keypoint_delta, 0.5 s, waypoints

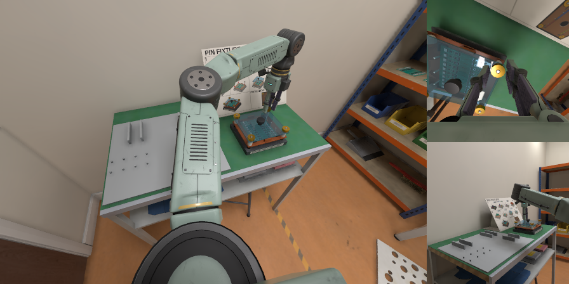R 239 411 572, 0 100 0, 77 0 64, 34. Base. Camera 503, 0 74 67, 100 0 0

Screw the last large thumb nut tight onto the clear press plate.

R500499501555501482444501517 B500500500
